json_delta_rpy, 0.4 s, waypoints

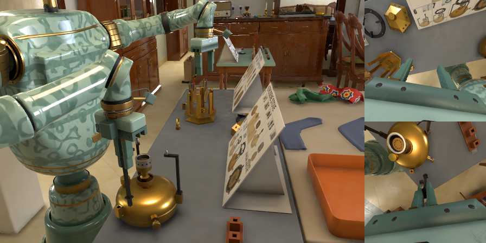R 382 -202 227, 1 0 -100, 98 -20 1, 8. L 393 364 316, 0 0 -100, -29 -96 0, 62. Base. Camera 742 -712 571, -36 85 -38, 93 37 -4

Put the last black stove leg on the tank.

{"right": {"position": {"x": 0.5, "y": 0.6, "z": 0.2}, "grip": 0.00}, "left": {"position": {"x": 0.4, "y": 0.4, "z": -0.3}}, "base": {"forward": 9.5, "left": 64.0, "turn_left": -8.3}}
